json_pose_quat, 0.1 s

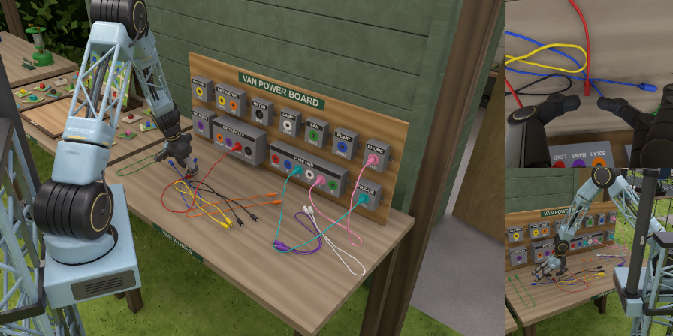R 425 554 43, 25 16 -95, -35 94 7, 26, tips 0 -26 158, 30 124 157, 0 24 160, -30 124 157. Base. Camera 178 -888 985, 29 79 -54, 94 -34 1
{"arm": {"position": [0.425, 0.554, 0.043], "rotation": [0.140, -0.170, 0.974, 0.060], "gripper": 0.026, "thumb": [0.000, -0.026, 0.158], "index": [0.030, 0.124, 0.157], "middle": [0.000, 0.024, 0.160], "ring": [-0.030, 0.124, 0.157]}, "base": [0.000, 0.000, 0.000]}

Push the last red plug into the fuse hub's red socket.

{"arm": {"position": [0.434, 0.558, 0.033], "rotation": [0.125, -0.173, 0.975, 0.064], "gripper": 0.027, "index": [0.030, 0.124, 0.158]}}
